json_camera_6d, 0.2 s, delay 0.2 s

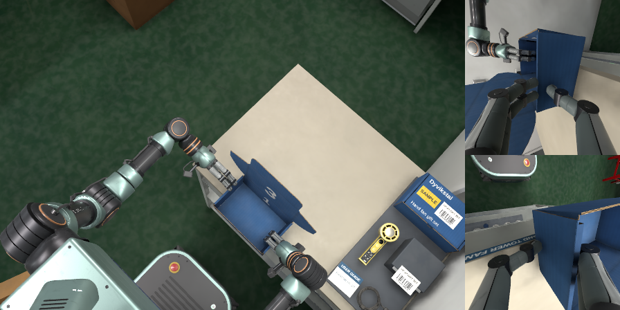R 130 275 1366, -30 -14 94, -60 -74 -30, 9, tips 0 -9 142, 12 16 146, -12 18 145. L -9 90 1368, 68 71 18, -25 -1 97, 12, tips 0 15 145, 12 -14 146, -12 -14 146. Base. Camera 2234, 0 -28 -96
{"right": {"position": [0.130, 0.275, 1.366], "rotation": [-0.743, 0.655, -0.142, -0.599, -0.744, -0.298], "gripper": 0.009, "thumb": [0.000, -0.009, 0.142], "index": [0.012, 0.016, 0.146], "middle": [-0.012, 0.018, 0.145]}, "left": {"position": [-0.009, 0.090, 1.368], "rotation": [-0.685, 0.707, -0.175, -0.253, -0.006, 0.967], "gripper": 0.012, "thumb": [0.000, 0.015, 0.145], "index": [0.012, -0.014, 0.146], "middle": [-0.012, -0.014, 0.146]}, "base": [0.000, 0.000, 0.000]}

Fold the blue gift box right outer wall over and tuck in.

{"right": {"position": [0.130, 0.275, 1.369], "rotation": [-0.743, 0.654, -0.145, -0.597, -0.745, -0.298], "gripper": 0.020, "thumb": [0.000, -0.016, 0.143], "index": [0.012, 0.022, 0.146], "middle": [-0.012, 0.024, 0.145]}, "left": {"position": [-0.013, 0.094, 1.381], "rotation": [-0.686, 0.703, -0.186, -0.276, -0.015, 0.961], "gripper": 0.000, "thumb": [0.000, 0.015, 0.146], "index": [0.012, 0.012, 0.134], "middle": [-0.012, -0.002, 0.143]}, "base": [0.000, 0.000, 0.000]}
